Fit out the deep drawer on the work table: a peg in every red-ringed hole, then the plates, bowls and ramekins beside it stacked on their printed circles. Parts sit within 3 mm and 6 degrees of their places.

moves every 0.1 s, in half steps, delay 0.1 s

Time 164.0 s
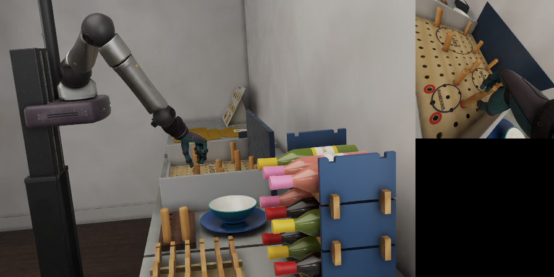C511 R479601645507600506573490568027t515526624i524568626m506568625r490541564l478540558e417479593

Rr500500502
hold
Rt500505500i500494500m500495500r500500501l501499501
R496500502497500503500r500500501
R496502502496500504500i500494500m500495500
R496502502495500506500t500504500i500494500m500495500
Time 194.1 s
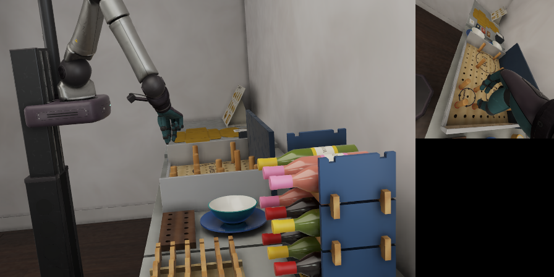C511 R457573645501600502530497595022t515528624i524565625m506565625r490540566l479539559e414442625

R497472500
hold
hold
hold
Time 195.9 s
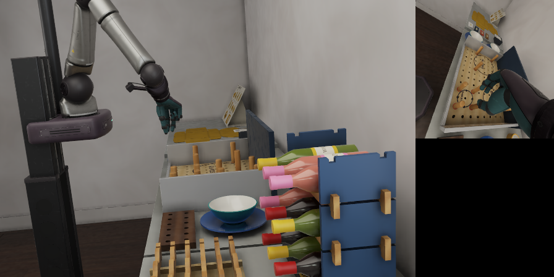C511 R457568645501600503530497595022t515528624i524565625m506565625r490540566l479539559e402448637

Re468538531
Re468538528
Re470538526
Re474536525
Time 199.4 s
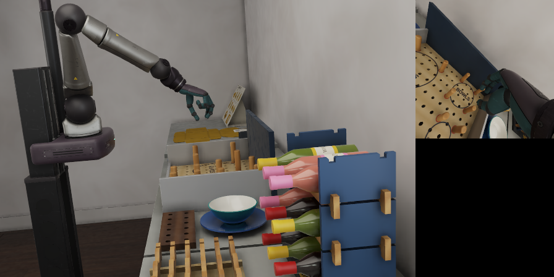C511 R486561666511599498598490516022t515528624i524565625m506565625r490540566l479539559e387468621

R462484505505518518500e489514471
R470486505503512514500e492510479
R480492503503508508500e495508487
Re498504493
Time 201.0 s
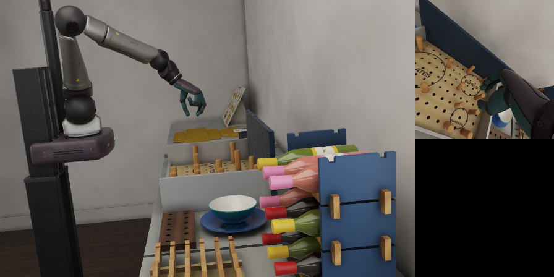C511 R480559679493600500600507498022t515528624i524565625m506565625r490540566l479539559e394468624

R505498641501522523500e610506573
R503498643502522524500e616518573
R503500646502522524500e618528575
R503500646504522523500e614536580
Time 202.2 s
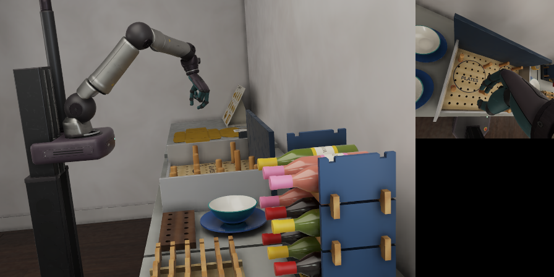C511 R481559746459590516583545466022t515528624i524565625m506565625r490540566l479539559e441487668

R502526636511522521500e539578616
R501540633512522519500e531584616
R501554627512522519500e522588614
R501572616512520517500e518594604
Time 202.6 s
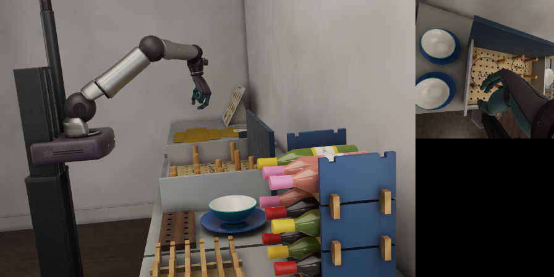C511 R481563769451583527572556459022t515528624i524565625m506565625r490540566l479539559e446500686

R501586605510518515500
R500604591510516512500
R500616576509512511500
R500626558507510507500
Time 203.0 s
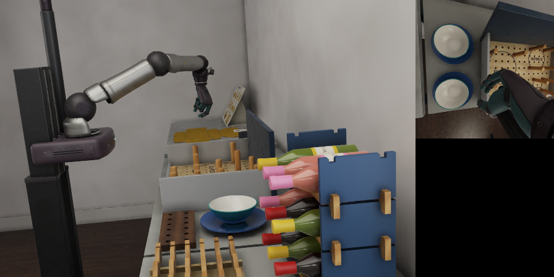C511 R481580788446576537562565456022t515528624i524565625m506565625r490540566l479539559e447515701

R499632542506508505500
R498634528
R499632516e504584525
R497614509
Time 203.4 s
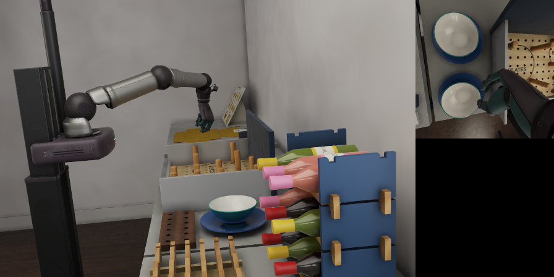C511 R481602794445573540559568456022t515528624i524565625m506565625r490540566l479539559e448529708

R499590501
R497554497500502500500
R497526497
hold
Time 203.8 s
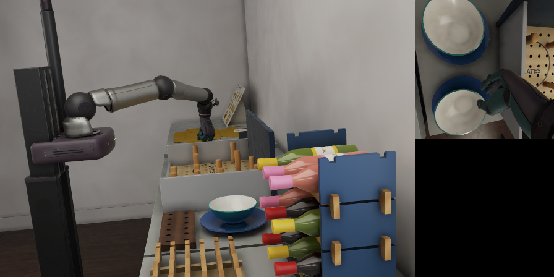C511 R482613795446573541558568455022t515528624i524565625m506565625r490540566l479539559e448536709

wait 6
R497496497
hold
R498496496
hold
hold
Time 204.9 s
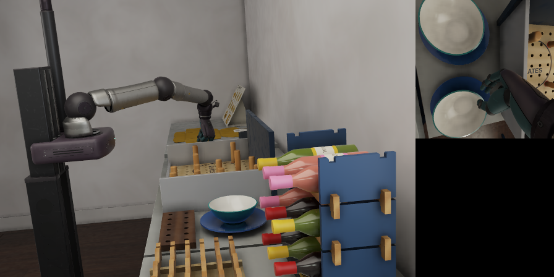C511 R482614795446573541558568455022t515528624i524565625m506565625r490540566l479539559e448536709

hold
R494514503503500500500
R490532507
R482546513
R476548516
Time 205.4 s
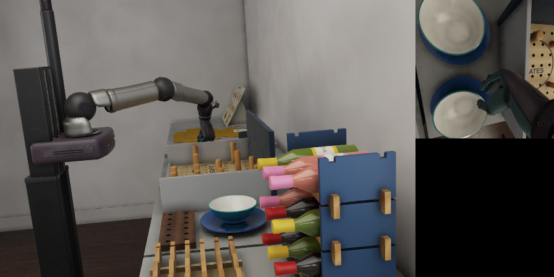C511 R481616796446573542558568456022t515528624i524565625m506565625r490540566l479539559e448538710

R475542515
R480534509
R487522505
hold
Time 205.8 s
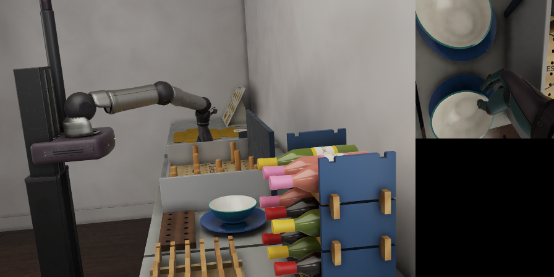C511 R478624798446573542558568456022t515528624i524565625m506565625r490540566l479539559e446541712

hold
hold
hold
Rt500505500i500496500m500496500
hold
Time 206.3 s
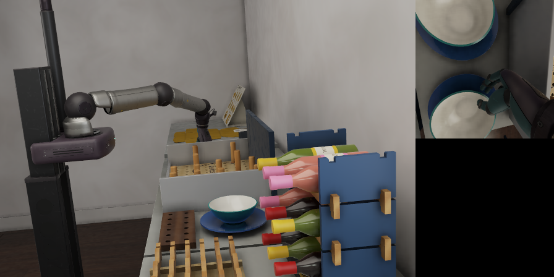C511 R477624798446573542558568456021t515529624i524564625m506565625r490540566l479539559e446542712

R497498497t500505500i500495500m500496500
Rt500504500i500495500m500495500
Rt500504500i500495500
Rt500504500i500495500m500495500
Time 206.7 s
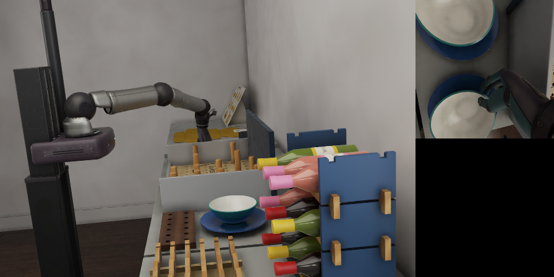C511 R477625798446573542558568456009t515535624i524558625m506559625r490540566l479539559e446542712

Rt500504500i500495500m500495500
Rt500504500i500495500m500495500
Rt500499500i500495500m500495500
Rt500505498i499498499m500498499
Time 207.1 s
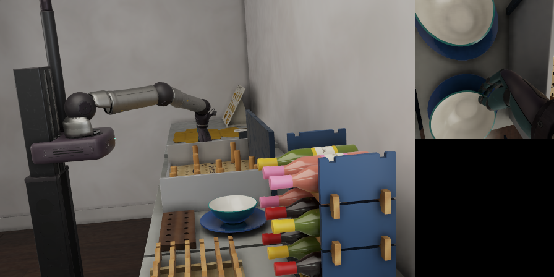C511 R477624798446573542558568456003t515536625i524553626m506554626r490540566l479539559e446542712

Rt501514495i498495497m500495497r500501498l500501498
Rt502523491i498492496m499492495r500500497l500500497
Rt503523491i498490496m499491495r500500497
R499498499m499490495r500500497l501501498
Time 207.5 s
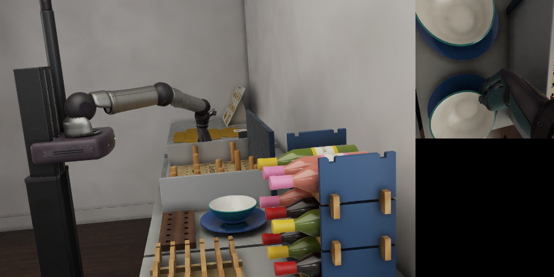C511 R477625798446573542558568456000t515538624i524553625m506554625r490540563l479539557e446542712

Rr500500497l501501498
R497500497r500500497l501501498
Rr500500497l500500498
R497498497
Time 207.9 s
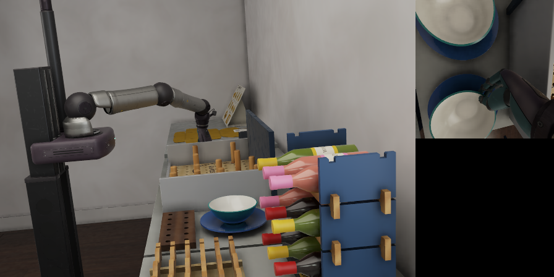C511 R477625798446573542558568456000t515539624i524552625m505554625r490540560l479540554e446542712

Rr500501497l500500498
R499496499
hold
R499494499r500501499l500501499
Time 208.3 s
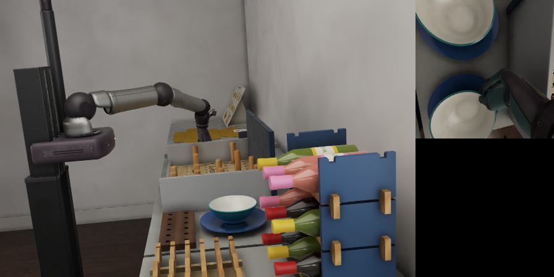C511 R477625799446573542558568456000t515539624i524552625m505554625r490541557l479540552e446542712

R497484497
R497466497
R497442497m500490494r499501499l500501499
R499418499e503460491
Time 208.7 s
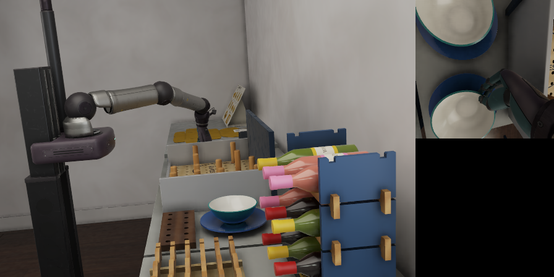C511 R477621799446573541558568455000t515538624i524553625m505554625r490542557l478541551e446539712

R499400499e502456489
R498386496
R498380496
R498380496
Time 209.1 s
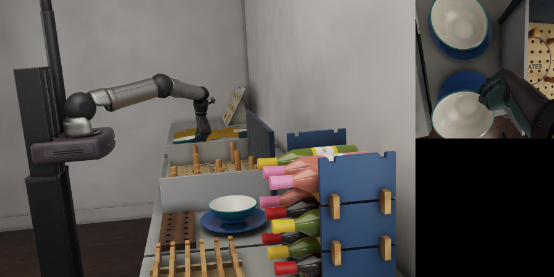C511 R477604799446573542558568455000t516538624i524553625m506555625r490542556l478542551e447530709

R497392497
R497410497
R496434499
hold
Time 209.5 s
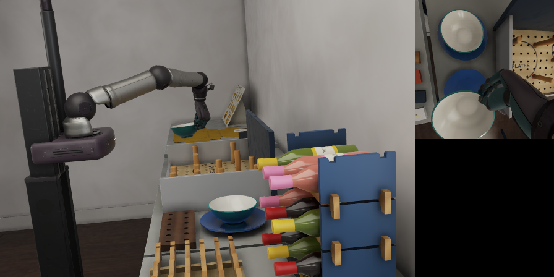C511 R477589799446573541558568455000t516538624i524553625m506555625r490542556l478542551e445523709

hold
R500492497
hold
hold
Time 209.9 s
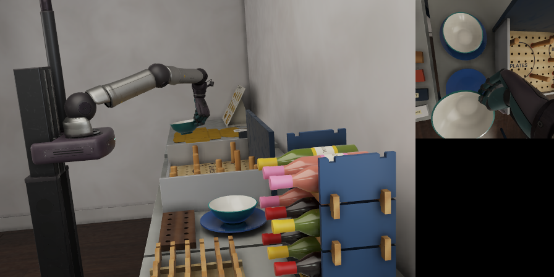C511 R477587799446573541558568455000t516538624i524553625m506555625r490542556l478542551e445522709

R504496481501492501500
R510496466503482503500
R520496447503472503500
R526496434503466503500e526504458
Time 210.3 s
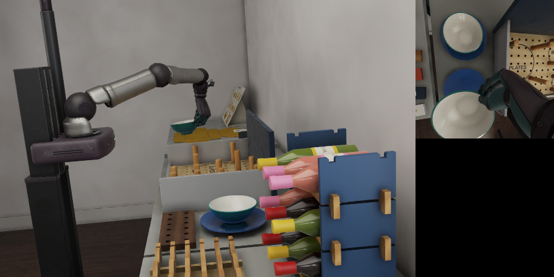C511 R479587793442573536562569462000t516538624i524553625m506555625r490542556l478542551e447521706

R530496421503458503500e528504452
R534496414503454503500e528506450
R534496408502452504500e524504451
R534496408502450504500e520504453
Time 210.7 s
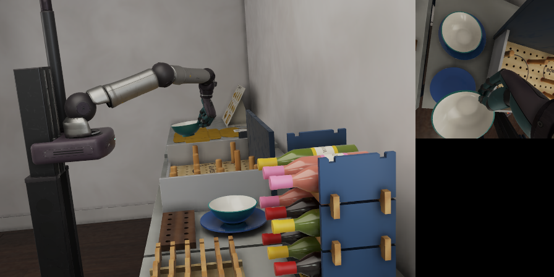C511 R485587779434572521569570479001t516538624i524553625m506555625r490542556l478542551e451521698

R534498408500450503500e518506457
R534498408500450503500e516506460
R534498408500450503500e516510460
R534496408502450504500
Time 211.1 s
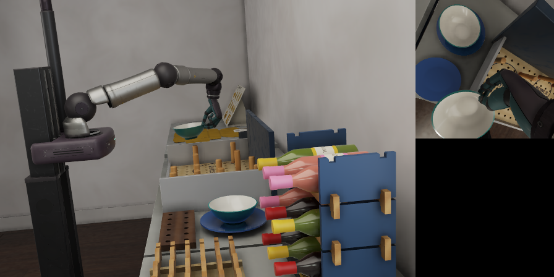C511 R490587764430571502571570499001t516538624i524553625m506555625r490542556l478542551e454521690

R534496408502450504500
R534496408500450503500
R532496407500452503500
R531496408499450504500
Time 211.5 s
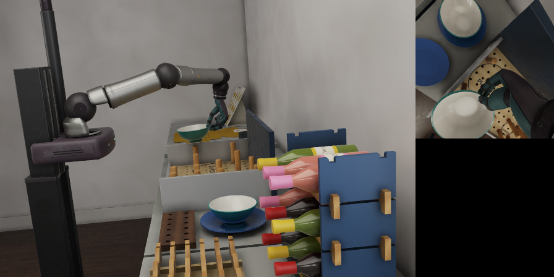C511 R496587749431570482568571518001t516538624i524553625m506555625r490542556l478542551e456522684

R532496407499450504500
R532496407499450504500
R531498408499450501500e507506466
R531496408499450501500e507506466
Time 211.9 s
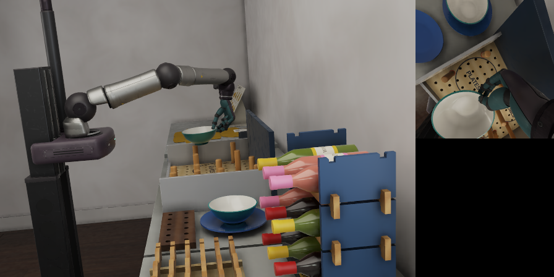C511 R502587736436569466560572534001t516538624i524553625m506555625r490542556l478542551e457522678

R528496409497450503500e504506463
R530496407497450503500
R530498407497450503500
R530498407497450503500
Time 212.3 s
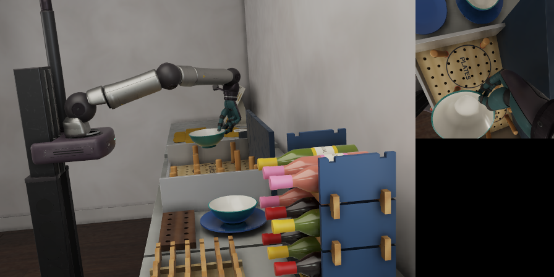C511 R507587721448568449548573549001t516538624i524553625m506555625r490542556l478542551e458522671

R528498406497450503500
R528498406497452503500
R528500406497452503500
R528506406497450503500e498504452
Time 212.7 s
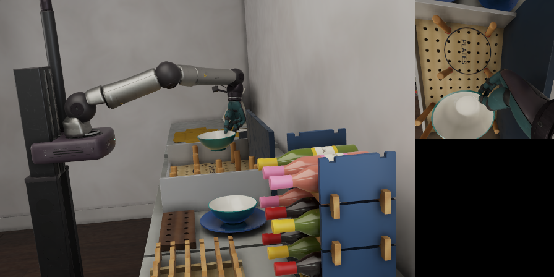C511 R513587705463567436533574559001t516538624i524553625m506555625r490542556l478542551e458520664

R527518407497450503500
R525532409499450501500
R523552417497456500500t501522491r500501500
R519568430497464500500
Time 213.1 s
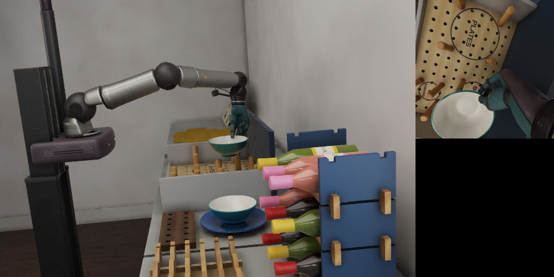C511 R519592690482567428515574565000t515538624i524553625m506555625r490542556l478542551e458521655

R511572453497476500500
R506564473
R501542487e504528496
hold
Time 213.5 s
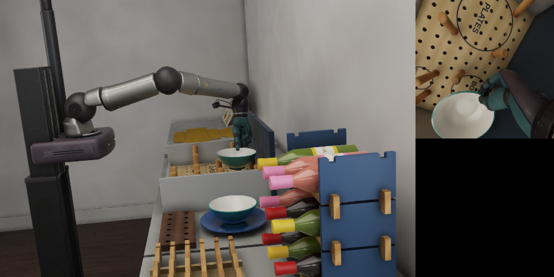C511 R521603684489566426508575566001t515538624i524553625m506555625r490543556l478542551e459526652

hold
hold
hold
hold
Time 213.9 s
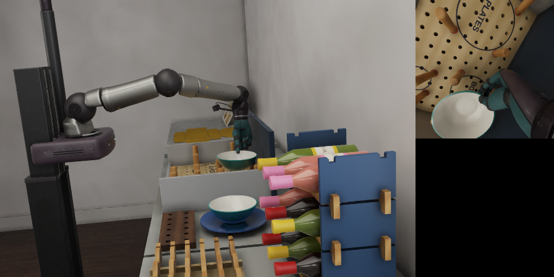C511 R521604684489566426508575566001t515538624i524553625m506555625r490543556l478542551e459527652

hold
R497512500498498496500
R494526500
R494542500498498496500
R496550499
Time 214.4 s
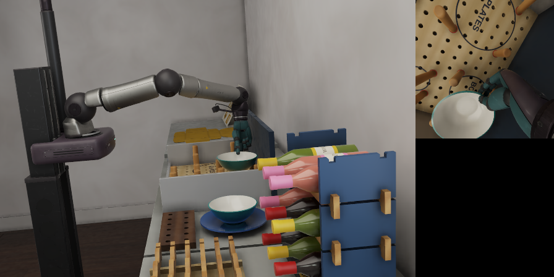C511 R521607684491566426509575566001t515538624i524553625m506555625r490543556l478542551e459528652

R499556499
R499556499499500499500
R499548499
R497534500
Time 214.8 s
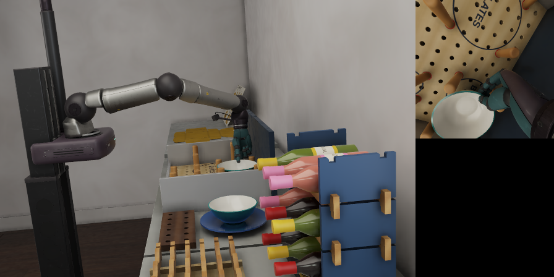C511 R521616684492566426509575566001t515538624i524553625m506555625r490543556l478542551e460532653

R496520499t503522490i497490495
hold
hold
R499498499
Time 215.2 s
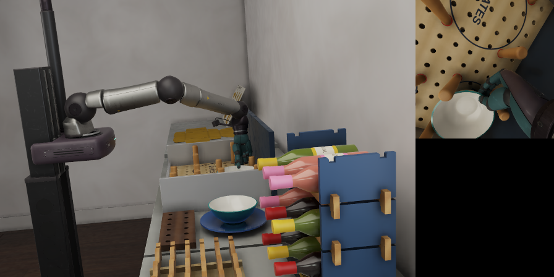C511 R520620684492566426509575566000t515538624i523553625m506555625r490543556l478542551e461533653

hold
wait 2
R500496497
R500494497
R503494497
